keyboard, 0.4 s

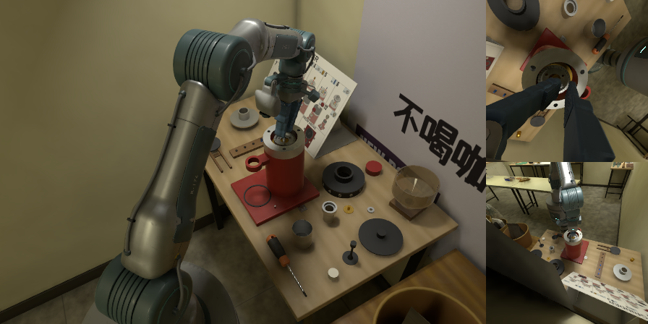R 39 722 789, -19 96 -22, -63 -29 -72, 12. Base. Camera 980, -7 73 68, 100 10 0

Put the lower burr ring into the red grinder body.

> d2 f3 w1 i1 q3 l1 z3
